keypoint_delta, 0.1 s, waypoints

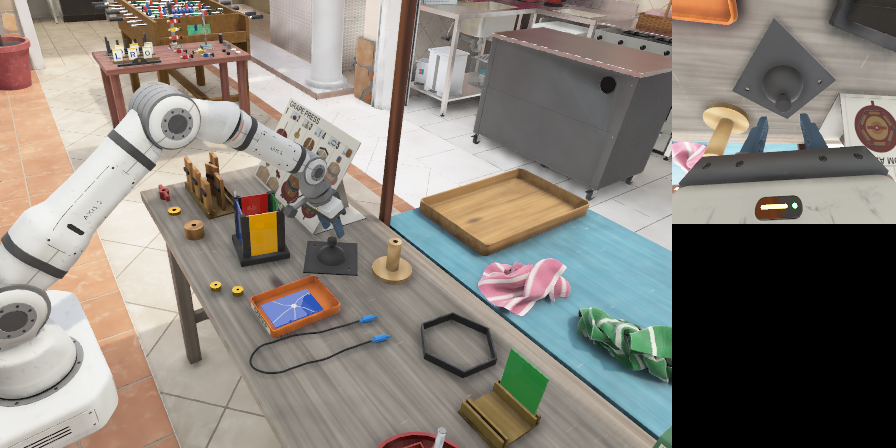R 20 710 1068, 29 92 25, -67 1 75, 46. Camera 810, 2 55 84, 100 -4 0

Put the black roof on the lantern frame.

R500508500495500507505500493
